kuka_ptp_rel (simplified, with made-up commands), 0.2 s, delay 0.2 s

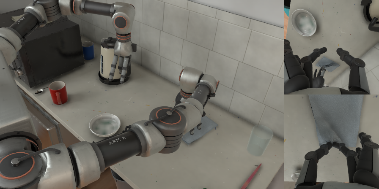R joints 82 4 -90 34 -90 78 -67, 718 -37 71, 5 10 -99, 12 -99 -9, 0, tips 0 -7 145, 23 78 145, 0 10 147, -23 78 145. L joints 108 39 -107 86 -76 86 85, 577 217 232, 0 0 -100, 77 64 0, 26, tips 0 23 145, 23 -103 129, 0 -21 147, -23 -98 133. Torso joints 753. Base. Camera 108 -647 857, 43 66 -61, 84 -54 1

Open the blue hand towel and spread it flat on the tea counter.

R: PTP_REL {A1 -0.28, A2 2.37, A3 1.64, A4 0.17, A5 1.17, A6 -1.59, A7 -2.80}
L: PTP_REL {A1 -0.80, A2 -4.59, A3 -2.21, A4 -3.70, A5 1.24, A6 -2.50, A7 13.66}
L: GRIP(26.2)
